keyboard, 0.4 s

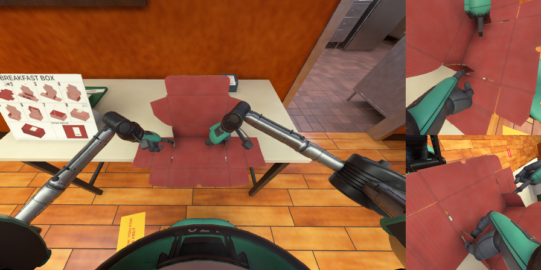R 93 513 365, 33 87 38, -89 42 -19, 27, tips 19 31 124, 18 45 123, 2 103 123, -10 43 56, -22 42 51. L -211 504 288, -19 95 -26, -59 -32 -74, 0, tips 26 -84 88, 28 -144 96, 5 -40 63, -10 -38 58, -21 -38 54. Base. Head 0 48. Camera 1349, 0 79 62, 100 0 0

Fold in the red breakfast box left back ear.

R> x15 L> d56 w17 k1 q12 index -3 2 3
